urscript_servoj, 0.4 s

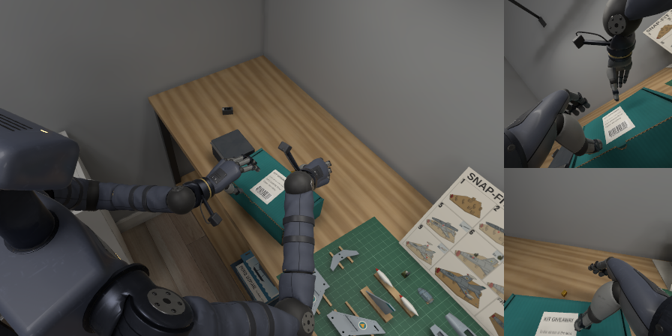R joints 41 26 -37 89 24 -59 72, 691 -135 963, 28 51 -81, 91 -40 7, 96, tips 7 -8 123, 21 106 124, 4 106 125, -13 107 122, -28 104 103. L joints 29 17 -61 113 -32 -66 62, 550 -28 979, 66 -13 -74, -73 14 -67, 67, tips 15 -6 125, 21 -88 125, 4 -88 126, -12 -86 122, -27 -89 109. Torso joints 739. Base. Camera 26 -460 1837, 51 40 -76, 61 -79 -1
servoj([0.7167, 0.4623, -0.6513, 1.5584, 0.4161, -1.0331, 1.2498]) # right
rq_move(0) # right
set_thumb([0.007, -0.008, 0.123]) # right
set_index([0.021, 0.106, 0.124]) # right
set_middle([0.004, 0.106, 0.125]) # right
set_ring([-0.013, 0.107, 0.122]) # right
set_little([-0.028, 0.104, 0.103]) # right
servoj([0.5134, 0.2919, -1.0703, 1.9685, -0.5541, -1.1485, 1.0894]) # left
rq_move(78) # left
set_thumb([0.015, -0.006, 0.125]) # left
set_index([0.021, -0.088, 0.125]) # left
set_middle([0.004, -0.088, 0.126]) # left
set_ring([-0.012, -0.086, 0.122]) # left
set_little([-0.027, -0.089, 0.109]) # left
set_torso([0.739])
set_base([0.000, 0.000, 0.0000])

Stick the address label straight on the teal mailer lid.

servoj([0.6188, 0.6906, -0.5749, 1.9191, 0.4909, -1.1669, 1.2983]) # right
set_thumb([0.015, -0.012, 0.124]) # right
set_ring([-0.013, 0.106, 0.122]) # right
servoj([0.5015, 0.4570, -0.9983, 2.2035, -0.4339, -1.2236, 1.0275]) # left
rq_move(68) # left
set_thumb([0.015, -0.005, 0.124]) # left
set_index([0.021, -0.089, 0.125]) # left
set_middle([0.004, -0.090, 0.126]) # left
set_ring([-0.012, -0.090, 0.122]) # left
set_little([-0.027, -0.092, 0.109]) # left
set_base([0.000, 0.000, 0.0001])
